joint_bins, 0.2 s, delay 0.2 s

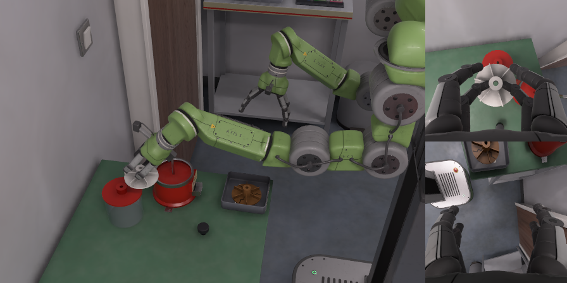R joints 2 -41 65 99 130 146 131, 392 -170 194, 18 14 -97, 98 -14 16, 126, tips 18 -74 147, 18 74 147, -18 74 147, -18 -74 147. L joints 2 -2 71 37 30 -81 102, 706 187 237, 62 -10 -78, -16 -99 -1, 46, tips 18 31 146, 18 -31 147, -18 -18 146, -18 18 146. Torso joints 785. Base. Camera 289 1171 1212, 15 -75 -65, -98 -19 -1

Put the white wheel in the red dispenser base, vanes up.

128 128 127 128 128 128 128 255 128 128 128 128 128 128 128 128 128 128 128 128 111 122 135 136 124 116 145 92 128 128 128 128 128 128 128 128 128 128 128 128 128 128 128 128
